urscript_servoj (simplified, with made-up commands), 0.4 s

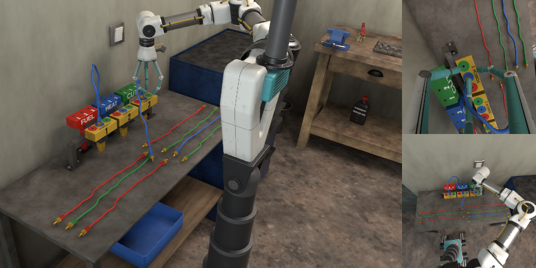R joints 99 54 -111 96 93 -77 -88, 594 -361 182, -1 -1 -100, -63 78 -1, 34, tips 0 -29 200, 25 14 199, -10 6 195. Torso joints 445. Base. Camera -290 877 929, 38 -76 -53, -87 -49 8
servoj([1.7280, 0.9407, -1.9376, 1.6742, 1.6234, -1.3427, -1.5384])
rq_move(206)
set_thumb([0.000, -0.029, 0.200])
set_index([0.025, 0.014, 0.199])
set_middle([-0.010, 0.006, 0.195])
set_torso([0.445])
set_base([0.000, 0.000, 0.0000])

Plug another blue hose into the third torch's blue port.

servoj([1.7253, 0.9289, -1.9339, 1.6741, 1.6233, -1.3309, -1.5276])
rq_move(145)
set_index([0.026, 0.015, 0.199])
set_middle([-0.071, 0.021, 0.199])
set_base([0.000, 0.001, 0.0017])
